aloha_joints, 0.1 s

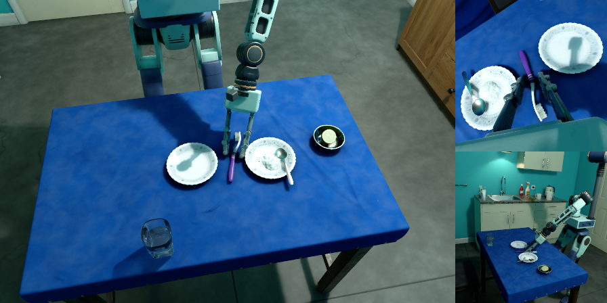R joints -65 72 -45 109 138 7 118, 580 130 786, 57 -26 -78, -40 -92 1, 37. Torso joints 395. Camera 1176 15 1609, -58 9 -81, 17 99 -1
[-1.126, 1.249, -0.781, 1.897, 2.400, 0.117, 2.052, 0.26, 0.395]

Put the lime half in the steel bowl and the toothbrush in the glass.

[-1.126, 1.249, -0.781, 1.897, 2.400, 0.117, 2.052, 0.00, 0.395]
